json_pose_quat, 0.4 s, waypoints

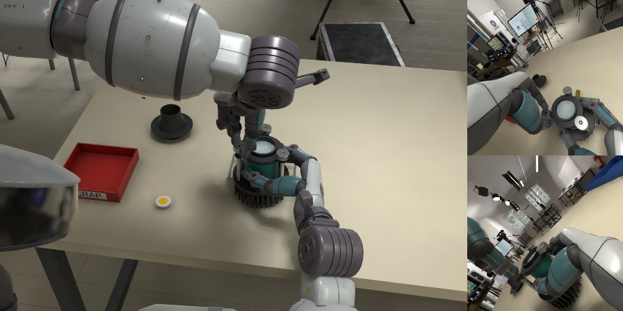R 696 -242 71, 57 80 -20, 82 -58 3, 58, tips 26 19 153, 31 97 154, 7 97 154. L 678 -194 141, -1 0 -100, -82 -57 1, 7, tips 21 -38 153, 24 -75 154, 9 -55 80. Base. Camera -39 -234 746, 75 5 -66, 7 -100 0
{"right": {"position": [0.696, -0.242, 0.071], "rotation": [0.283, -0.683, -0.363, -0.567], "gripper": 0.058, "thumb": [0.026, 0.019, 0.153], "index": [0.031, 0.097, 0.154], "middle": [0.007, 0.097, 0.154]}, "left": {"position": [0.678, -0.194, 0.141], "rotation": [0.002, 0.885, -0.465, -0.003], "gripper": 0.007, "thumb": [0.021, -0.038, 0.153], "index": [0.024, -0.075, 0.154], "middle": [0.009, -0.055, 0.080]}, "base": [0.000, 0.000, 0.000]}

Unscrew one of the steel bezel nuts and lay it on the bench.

{"right": {"position": [0.698, -0.242, 0.060], "rotation": [0.290, -0.689, -0.358, -0.560], "gripper": 0.043, "thumb": [0.025, 0.060, 0.142], "index": [0.029, 0.069, 0.148], "middle": [0.006, 0.082, 0.150]}, "left": {"position": [0.681, -0.194, 0.163], "rotation": [0.002, 0.883, -0.469, -0.003], "gripper": 0.000, "thumb": [0.024, -0.046, 0.151], "index": [0.025, -0.067, 0.152], "middle": [0.009, -0.056, 0.078]}}
